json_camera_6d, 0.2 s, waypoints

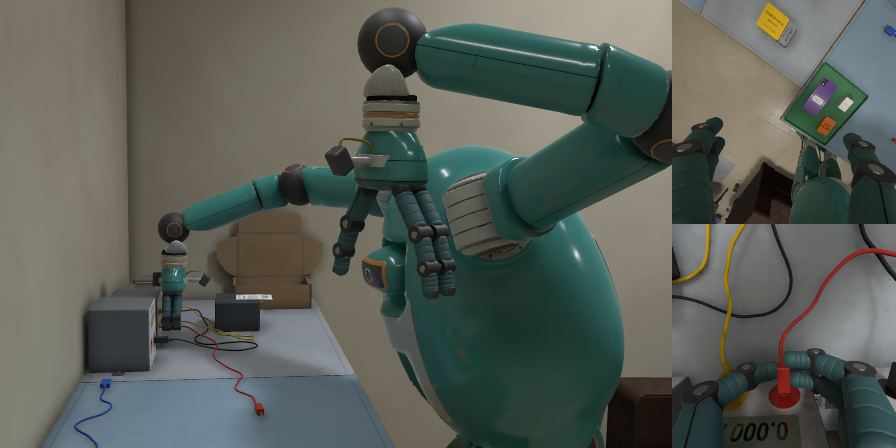R -374 242 1763, -3 99 11, 13 11 -98, 5, tips 0 -13 130, 12 7 129, -12 11 131. L 53 50 806, -2 99 11, -63 -9 77, 126, tips 0 75 145, 12 -74 147, -12 -74 147. Base. Camera 1224, 1 -99 -10
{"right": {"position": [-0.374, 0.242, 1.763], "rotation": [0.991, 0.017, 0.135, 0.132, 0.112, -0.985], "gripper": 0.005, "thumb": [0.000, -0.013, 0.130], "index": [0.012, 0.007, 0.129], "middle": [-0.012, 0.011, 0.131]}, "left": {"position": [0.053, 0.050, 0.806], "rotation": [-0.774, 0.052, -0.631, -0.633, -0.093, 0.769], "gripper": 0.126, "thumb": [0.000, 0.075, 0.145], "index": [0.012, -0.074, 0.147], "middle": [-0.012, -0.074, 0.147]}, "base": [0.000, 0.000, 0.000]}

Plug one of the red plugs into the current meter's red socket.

{"right": {"position": [-0.386, 0.242, 1.761], "rotation": [0.991, 0.023, 0.135, 0.132, 0.112, -0.985], "gripper": 0.000, "thumb": [0.000, 0.010, 0.110], "index": [0.012, -0.012, 0.117], "middle": [-0.012, -0.011, 0.117]}, "left": {"position": [0.052, 0.050, 0.805], "rotation": [-0.774, 0.052, -0.631, -0.633, -0.093, 0.769], "gripper": 0.126, "thumb": [0.000, 0.075, 0.145], "index": [0.012, -0.074, 0.147], "middle": [-0.012, -0.074, 0.147]}, "base": [0.000, 0.000, 0.000]}
